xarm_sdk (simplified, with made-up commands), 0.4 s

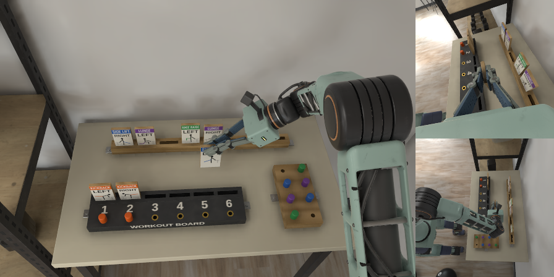R 545 200 997, 1 77 -63, 100 -1 1, 9. Base. Camera 8 281 1757, 60 -8 -80, -8 -100 3
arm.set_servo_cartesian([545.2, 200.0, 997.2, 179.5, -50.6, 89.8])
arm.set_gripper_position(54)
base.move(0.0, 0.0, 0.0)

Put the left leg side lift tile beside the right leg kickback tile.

arm.set_servo_cartesian([513.4, 290.6, 994.7, 179.5, -50.5, 89.7])
arm.set_gripper_position(0)
base.move(0.0, 0.2, 0.0)
